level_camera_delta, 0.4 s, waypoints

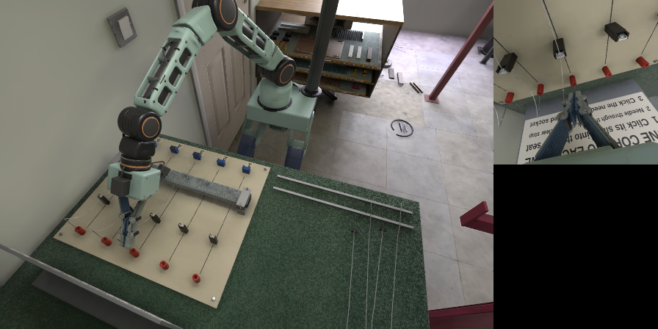R -300 562 224, -22 76 -61, 94 0 -34, 0. Base. Camera 644, -2 78 62, 100 2 0

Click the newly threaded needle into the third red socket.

R500508500500500500499 B500500500
